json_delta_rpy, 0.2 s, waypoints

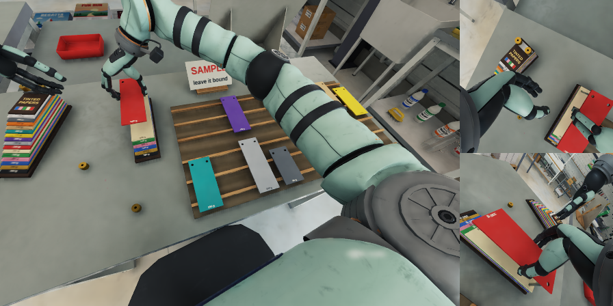R 607 32 95, -3 0 -100, 6 100 0, 53, tips 15 3 104, 17 70 105, 3 69 105. L 621 161 148, -18 -70 -69, -33 -62 72, 30, tips 13 -18 104, 20 -60 106, 5 -61 105. Base. Head -26 49. Camera 171 -33 427, 42 -29 -86, -42 -90 9

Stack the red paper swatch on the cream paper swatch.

{"right": {"position": {"x": -0.5, "y": 0.6, "z": -5.6}, "grip": 0.48, "thumb": {"thumb_x": -0.8, "thumb_y": 13.2, "thumb_z": -0.1}, "index": {"index_x": -0.3, "index_y": -4.7, "index_z": -0.6}, "middle": {"middle_x": 0.4, "middle_y": -8.8, "middle_z": -1.7}}, "left": {"position": {"x": 0.1, "y": 0.1, "z": -0.1}, "rotation": {"roll": 0.1, "pitch": 0.0, "yaw": 0.0}, "thumb": {"thumb_x": 0.1, "thumb_y": 0.9, "thumb_z": 0.4}, "index": {"index_x": 0.0, "index_y": -0.1, "index_z": 0.0}, "middle": {"middle_x": 0.0, "middle_y": -0.1, "middle_z": 0.0}}, "base": {"forward": 0.1, "left": 0.0, "turn_left": 0.0}}
